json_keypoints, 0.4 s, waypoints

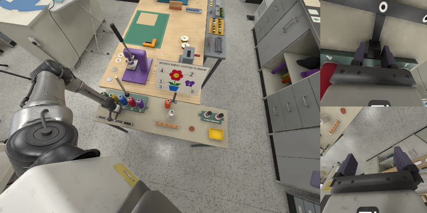R 384 -347 603, 0 0 -100, 0 -100 0, 94. L 201 508 28, 0 0 -100, -44 90 0, 41. Base. Head 39 69. Camera 203 35 895, 28 23 -93, 63 -77 0
{"right": {"points": [384.2, -347.3, 723.0, 384.1, -290.3, 603.0, 384.1, -404.3, 603.0]}, "left": {"points": [200.7, 508.5, 147.9, 187.0, 535.6, 27.8, 214.1, 480.7, 27.9]}, "base": [0.0, 0.0, 0.000], "head": [0.685, 1.199]}

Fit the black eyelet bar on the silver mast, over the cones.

{"left": {"points": [200.9, 508.8, 145.8, 196.2, 518.2, 25.8, 205.5, 499.1, 25.8]}, "base": [0.1, 0.0, 0.000]}
